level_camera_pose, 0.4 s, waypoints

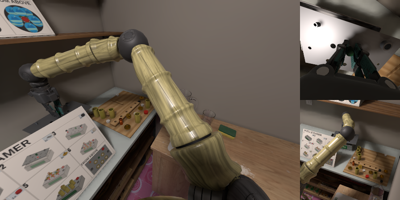R -529 409 476, 0 100 -1, 33 1 94, 18. Base. Camera 569, 0 56 83, 100 0 0
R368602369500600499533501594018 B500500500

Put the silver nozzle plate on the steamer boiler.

R360605359500600500531500595000
